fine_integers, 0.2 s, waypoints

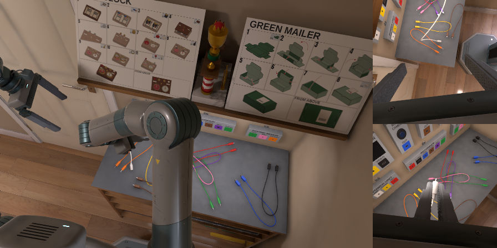R 534 -34 399, 50 -45 -74, -78 -61 -16, 12. L 507 278 488, 12 -42 -90, -96 -29 1, 128. Base. Camera 81 -250 1285, 52 8 -85, 21 -98 4
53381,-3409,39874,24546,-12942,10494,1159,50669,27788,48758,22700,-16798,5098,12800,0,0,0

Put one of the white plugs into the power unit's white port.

53730,-2360,34452,26954,-11841,10221,14,50717,27794,48733,22709,-16806,5091,12800,-5,-2,0
